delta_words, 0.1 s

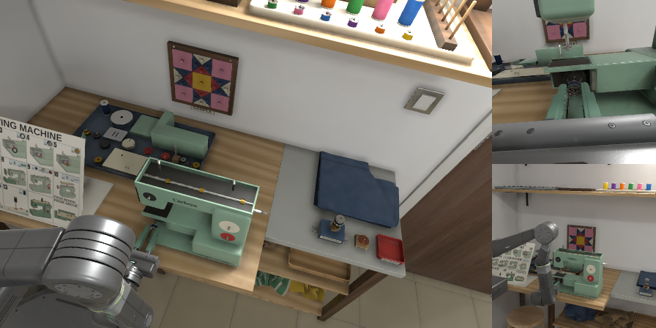R -176 836 410, 24 0 97, 97 0 -24, 19. Base. Camera 892, 9 77 63, 99 -12 0

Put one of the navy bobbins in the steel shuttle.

R right 2 up 1 away 6 tipaway 0 close 5 B500500500
